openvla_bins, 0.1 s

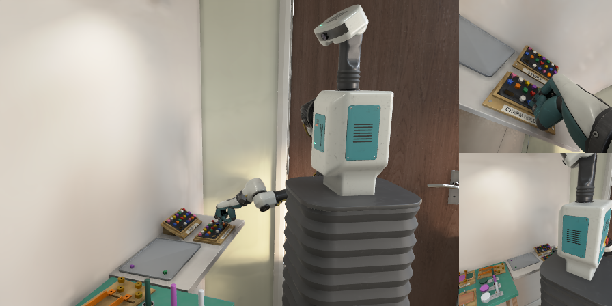R -35 305 1480, -22 96 18, -91 -27 33, 0, tips 21 44 80, 18 45 124, 6 44 75, -10 40 66, -22 39 59. Base. Camera 1445, 0 -98 -19

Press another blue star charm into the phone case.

128 130 129 128 128 128 0 128 128 128 128 128 128 128 128 128 128 128 128 128 128 128 128 128 128
